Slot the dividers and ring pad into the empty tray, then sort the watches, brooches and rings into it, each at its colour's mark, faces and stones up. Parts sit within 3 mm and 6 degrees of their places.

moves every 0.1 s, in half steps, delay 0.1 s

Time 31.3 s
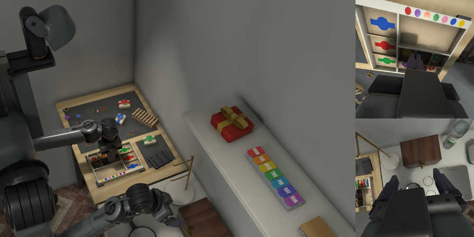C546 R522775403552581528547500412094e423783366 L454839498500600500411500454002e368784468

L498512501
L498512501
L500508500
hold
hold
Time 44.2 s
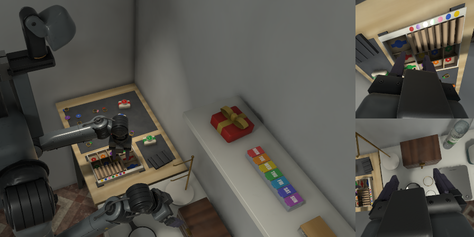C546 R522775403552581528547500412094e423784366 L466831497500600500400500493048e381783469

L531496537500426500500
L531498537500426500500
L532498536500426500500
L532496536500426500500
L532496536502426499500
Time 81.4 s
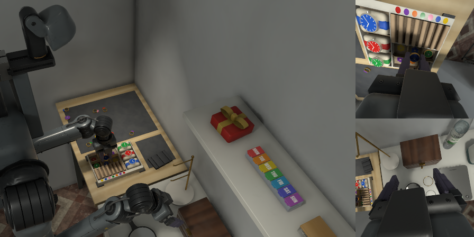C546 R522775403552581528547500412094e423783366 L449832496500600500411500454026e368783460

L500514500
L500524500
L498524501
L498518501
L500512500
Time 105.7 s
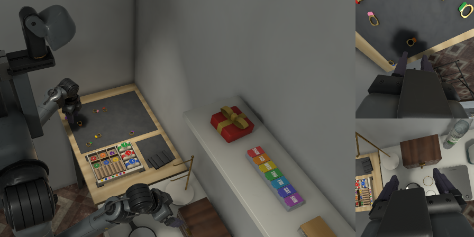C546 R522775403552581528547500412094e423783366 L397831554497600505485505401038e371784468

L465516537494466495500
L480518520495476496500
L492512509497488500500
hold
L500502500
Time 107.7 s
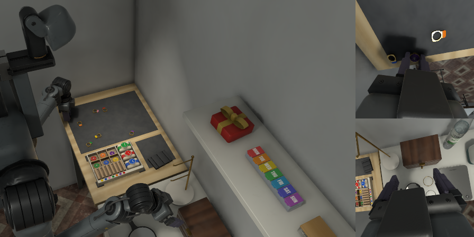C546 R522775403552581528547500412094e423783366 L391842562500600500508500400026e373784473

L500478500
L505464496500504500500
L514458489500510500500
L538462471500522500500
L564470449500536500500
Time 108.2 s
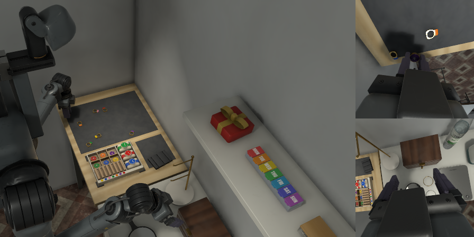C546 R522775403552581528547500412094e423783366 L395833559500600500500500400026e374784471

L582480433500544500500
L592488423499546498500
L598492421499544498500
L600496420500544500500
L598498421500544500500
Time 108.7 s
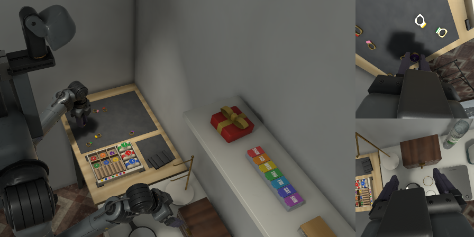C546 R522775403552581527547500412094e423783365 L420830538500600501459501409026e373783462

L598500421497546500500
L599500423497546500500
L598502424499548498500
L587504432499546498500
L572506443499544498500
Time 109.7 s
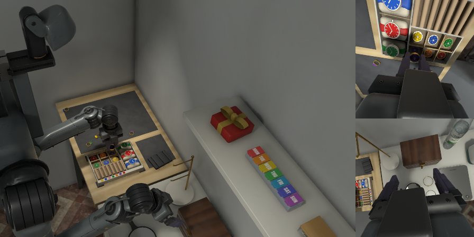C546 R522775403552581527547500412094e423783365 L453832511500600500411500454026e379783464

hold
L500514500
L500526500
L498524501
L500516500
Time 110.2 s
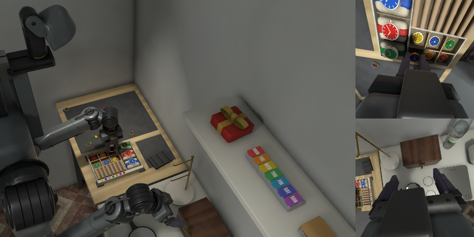C546 R522775403552581528547500412094e423783366 L453835511500600500411500453026e378783466

L500510500
L500506500500500500510
L500504500500500500503
hold
hold
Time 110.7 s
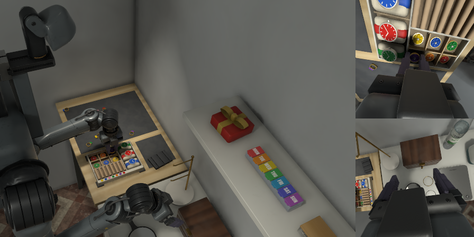C546 R522775403552581528547500412094e423783366 L453838511500600500411500453026e377783467

hold
hold
hold
hold
L500488500
L498478501501502502500
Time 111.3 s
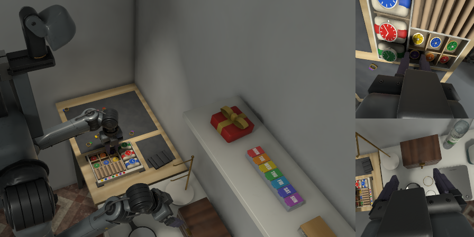C546 R522775403552581528547500412094e423783366 L453837511500600500411500453029e377783467

L494474505504510502500
L488474511508522504497
L478480521508538507500
L467486530509552508500
L459490539507564510500
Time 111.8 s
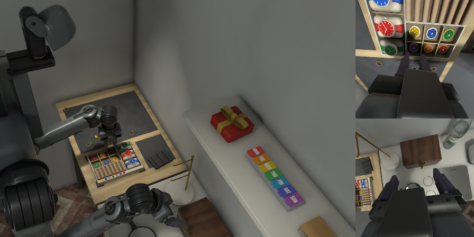C546 R522775403552581528547500412094e423783366 L450831513497600505405499469029e377783467

L449494546506572511500
L448498547500574510500
L449500546495574506500
L453504541492572503500
L457508535488568501500
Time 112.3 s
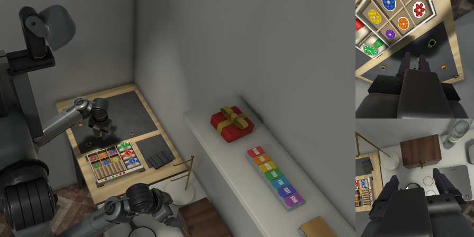C546 R522775403552581528547500412094e423783366 L436830526496600509409492541026e378783464

L466510528487562500500
L477514520490552497500
L487518512493540498500
L492520506494528499500
L497514502497516500500
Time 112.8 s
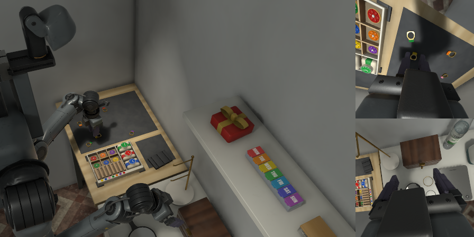C546 R522775403552581528547500412094e423783366 L429833532500600501437499578026e385782463

hold
hold
hold
L498512501
L498526501500502500500
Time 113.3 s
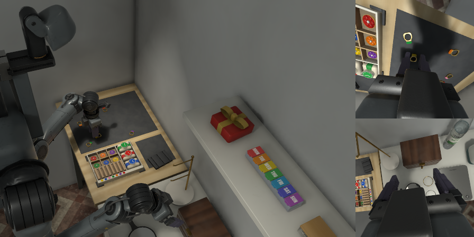C546 R522775403552581528547500412094e423783366 L429835532500600500443500582026e386782464

L498532501
L500532500
L500524500
L499514498500500500485
L502506499
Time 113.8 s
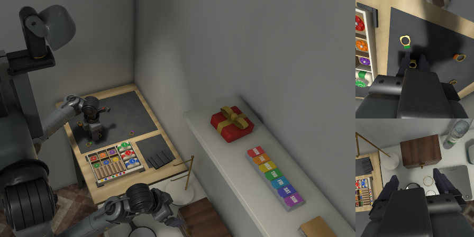C546 R522775403552581528547500412094e423783366 L428843533500600500443500582026e377783470

hold
hold
L500498503
L498488501
L502476499
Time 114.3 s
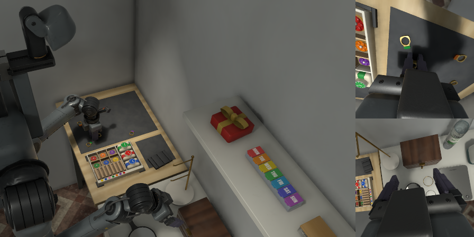C546 R522775403552581528547500412094e423783366 L429843533500600500443500582014e377784470

L503462498502496496500
L503452498504490495500
L504452489508474491500
L510456480514454485500
L511466472514442479500
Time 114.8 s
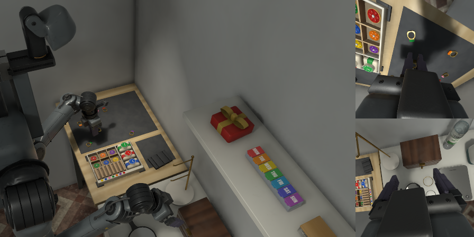C546 R522775403552581528547500412094e423783365 L430832531505600506432500573014e383782461

L512476466512438476500
L513482465508438474500
L515488464504440472500
L518492461500442470500
L517492460499444468500
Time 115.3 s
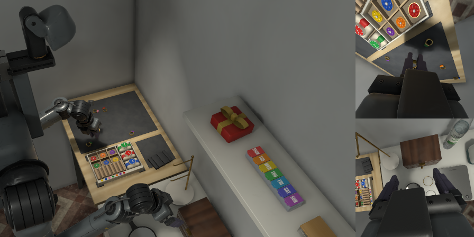C546 R522775403552581528547500412094e423783366 L434826521520596522404515524014e354782463

L517494460497448470500e392450619
L514496462496452471500
L515496464493454470500
L512496466492458473500
L512498469491462474500
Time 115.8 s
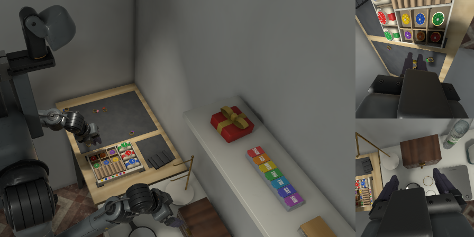C546 R522775403552581528547500412094e423784366 L438824511534589530411541478014e329768495

L512498469490464473500e528474574
L512498466488462471500e537494545
L510498467487460470500e536512511
L511498462483456465500
L515498456478452461500
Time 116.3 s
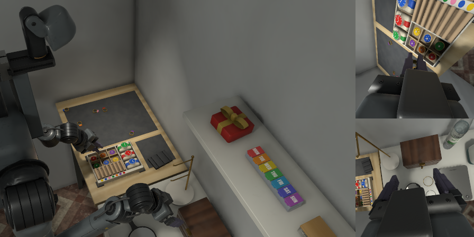C546 R522775403552581528547500412094e423784365 L441823501545582535440557444014e336764512

L516500455475450456500
L518500454471448452500
L516500455467450452500
L515498456464454452500
L515500461463458451500e485504464
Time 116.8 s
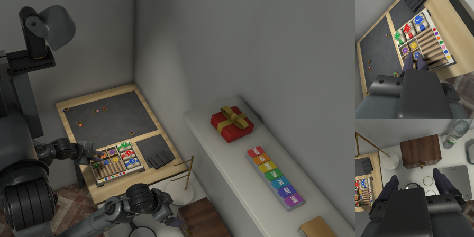C546 R522775403552581527547500412094e423783366 L446823489560569539499550413014e335772494

L513502465461462452500
L511502472462466456500
L509504478464472462500
L505510486473480470500
L502510493482486479500
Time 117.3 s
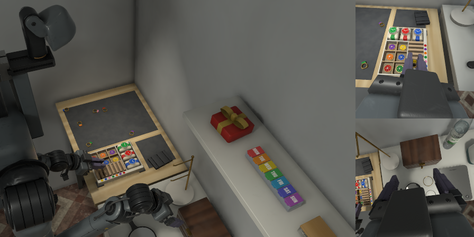C546 R522775403552581527547500412094e423783366 L449824481573556539542509410014e332772485

L500508497489492488500
hold
hold
hold
L500510500
L497518500
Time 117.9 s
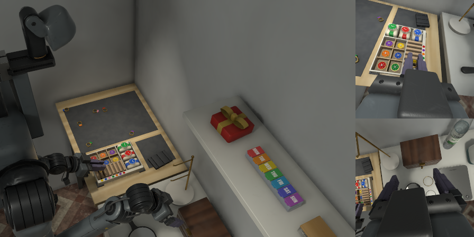C546 R522775403552581528547500412094e423783366 L449825480575553539546500411014e331772484

L497518500
L496516498
L497512500
L499508498
L499506498
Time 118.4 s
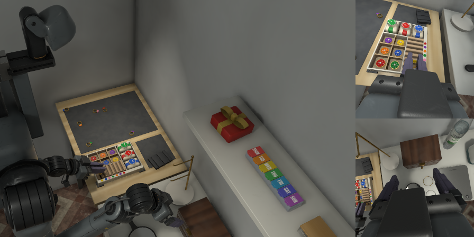C546 R522775403552581528547500412094e423783366 L448830480575553539546500411014e331772483

L496506498500500503500
L492506496496500508500
L488504494494500515500
L484502492490500520500
L483502490488500521500
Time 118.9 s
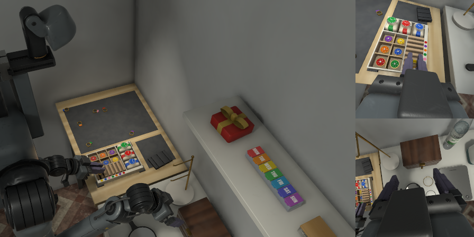C546 R522775403552581528547500412094e423783366 L447830480572559538547500412015e331772483

L483504490490500520500e502500506
L487506492492500519500e505502506
L495504496492500516500e506504501
L500506500494500512500
L503508500496500508500
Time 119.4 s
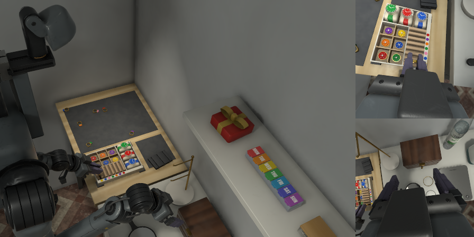C546 R522775403552581528547500412094e423783366 L445831478562571533547500412015e332773484

L503506500498500504510
L503504500498500501507
hold
hold
hold
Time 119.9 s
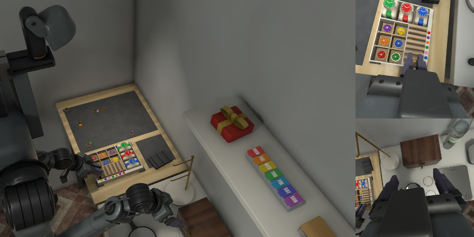C546 R522775403552581528547500412094e423783366 L445832478559575531547500412015e333773484

hold
hold
hold
hold
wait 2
L493486498
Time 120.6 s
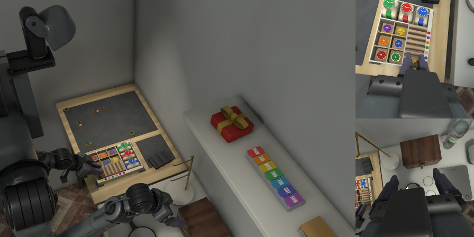C546 R522775403552581528547500412094e423783366 L445832478559574531547500412021e333773484

L485476496
L479482506498500511500
L475492524494498522505
L466496551489490528500
L451500575486482531500
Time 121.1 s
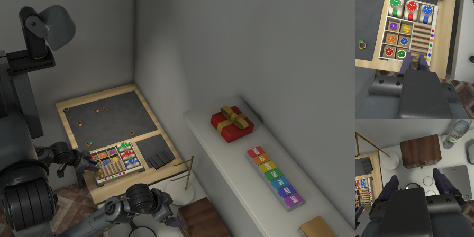C546 R522775403552581528547500412094e423783366 L440828482550581529548502412021e331772484

L444502582479472526500
L445500579475460516500e458480461
L446500578476448511500e471496402
L445502584479440508500e509516353
L442502586479434506500e551526349
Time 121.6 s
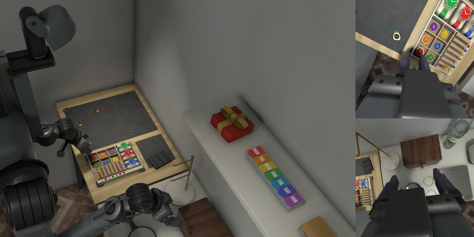C546 R521775403552581528547500412094e423783366 L424828506522595523580496440026e326771467

L441502587481428504500e580528387
L442500589482426503500e583528445
L447500585484424502500e570528493
L450500583488424501500e550526527
L451500582491426502500e538522544
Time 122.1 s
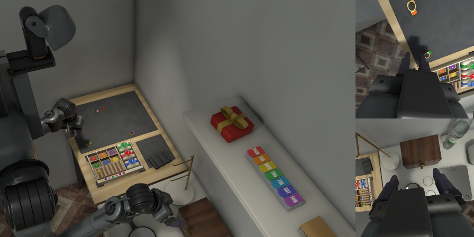C546 R522775403552581528547500412094e423783366 L410829526507598516600493500026e344777450

L452500579493424500500
L455500577494424499500
L457500573494424499500
L457502570494424499500
L459502566498424497500
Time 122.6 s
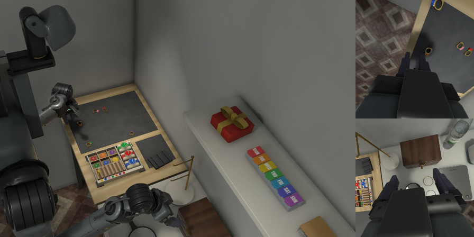C546 R522775403552581528547500412094e423784366 L397829546498599510574495567026e354782463

L463502563498424494500
L463504561498426494500
L466504558498426494500
L468506554496424495500
L470506550496426495500
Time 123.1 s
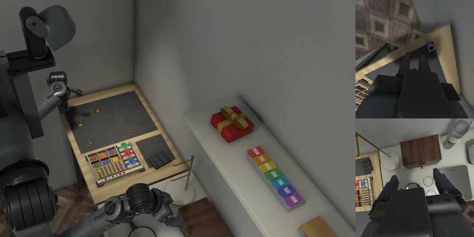C546 R522775403552581528547500412094e423784366 L387830563498600505510495599026e361783477

L476508541496432495500
L481510532498440497500
L485514524498454497500
L489520516496468498500
L495516506497482500500
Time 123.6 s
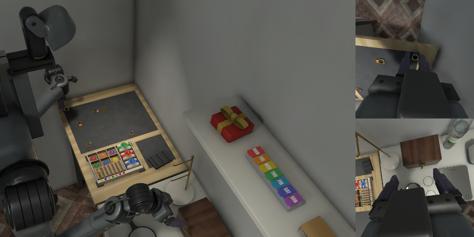C546 R522775403552581528547500412094e423784366 L381834573500600500456500590026e366781489

hold
L500502500
hold
L500500500
L500508500
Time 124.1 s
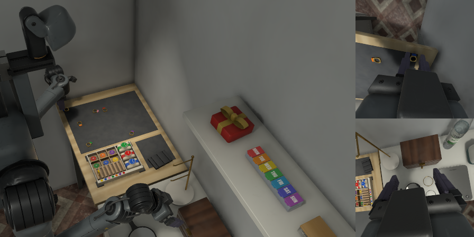C546 R522775403552581528547500412094e423784366 L381835573500600500451500587026e368781490

L499522498
L500530500
L500532500
L500526500
L500518500501498502485
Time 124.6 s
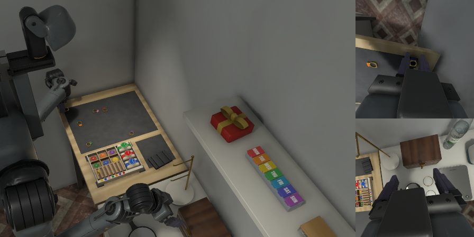C546 R522775403552581528547500412094e423784366 L381842573500600500451500587026e373781489

hold
L500502500500500500500
hold
hold
hold
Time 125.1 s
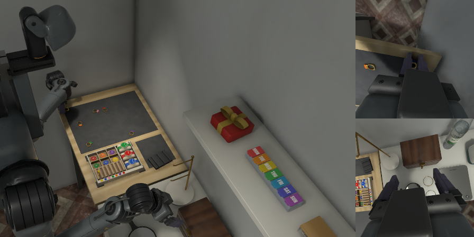C546 R522775403552581528547500412094e423784366 L381843573500600500451500587015e375781489

hold
L500494500
L500484500500500500496
L500468500500502500500
L502454499501506502500
L506452491503520500500
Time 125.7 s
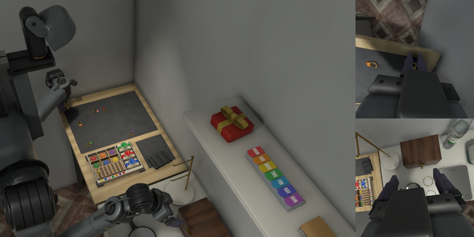C546 R522775403552581528547500412094e423784366 L381839573500600500451500587014e372781489

L513458480503542500500
L522466469502560503500
L528474461504570505500
L533480455504574505500
L535486451502574506500
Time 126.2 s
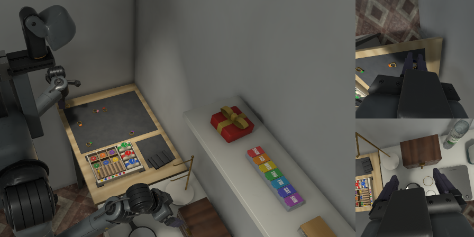C546 R522775403552581528547500412094e423784366 L385829567498600504493496600014e361782484

L536488448502574506500
L539490445502576506500
L544492442504576505500
L546494438504574502500
L547496437506574501500
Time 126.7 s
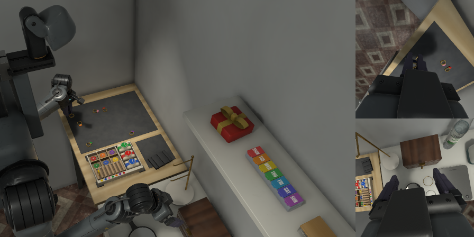C546 R522775403552581528547500412094e423784366 L396825552497600509561495579014e354782472

L549496435509574498500
L551496434510574497500
L554496432513574498500
L555496431516574498500
L557496429518574497500
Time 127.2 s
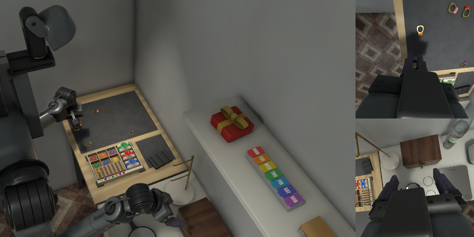C546 R522775403552581527547500412094e423784365 L410824534507598518598490519014e349780457

L559498428519572496500
L562498426522570493500
L563496427526568491500e422472549
L563496427528564491500e426472604
L561498429530558490500
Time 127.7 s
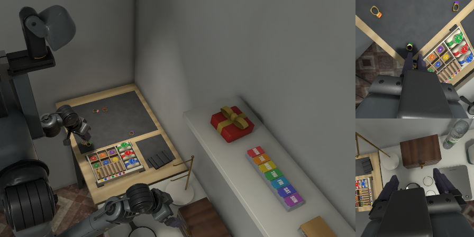C546 R522775403552581527547500412094e423784366 L426823514526593527587490451014e331773458

L557500429529550488500
L556502428531544484500e511502562
L564502419535540476500
L565502421533530468500
L556500435524516462500
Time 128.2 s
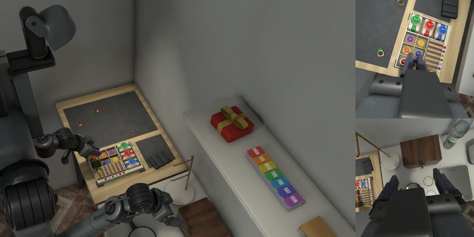C546 R522775403552581527547500412094e423783365 L443823494553577535554501416014e329771481

L539504455515508464500
L522512473510504473500
L510512487507502482500
L505506496501502492500
hold
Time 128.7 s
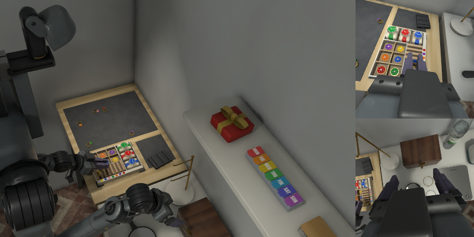C546 R522775403552581527547500412094e423783366 L452825482574554540547501412014e330773477

L500498503500500500500
hold
hold
L499510498
L497518500
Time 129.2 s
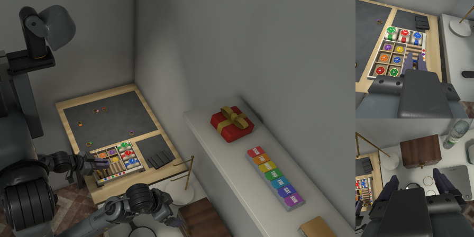C546 R522775403552581528547500412094e423783366 L453825482575553539546500411014e330773477

L497518500
L497516500
L497512500
L498508501
L497506500
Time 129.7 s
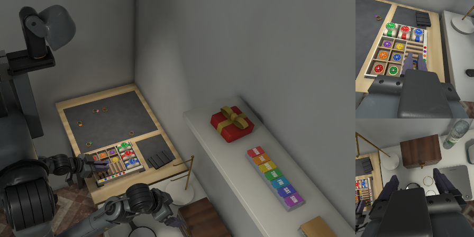C546 R522775403552581528547500412094e423783366 L452829482575553539546500411014e331773477

L497506500
L495502496498500507500
L490502493494500515500
L486500491490500520500
L483502490488500521500
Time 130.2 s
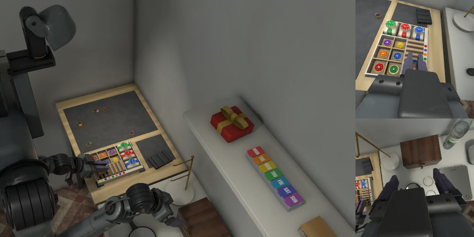C546 R522775403552581528547500412094e423783366 L451830482573557538546501411014e330773476

L483504490489500518500
L487506492490500517500
L495506496492500516500e511504504
L500506500494500512500
L504506502496500508500
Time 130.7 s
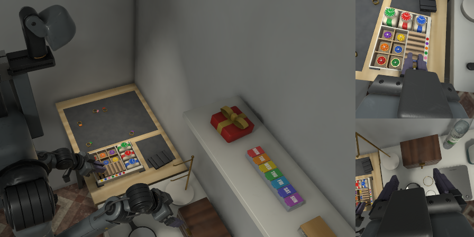C546 R522775403552581528547500412094e423783366 L448831480562571533546500411015e331773476

L504506502498500504510
L503504500498500501507
hold
hold
hold
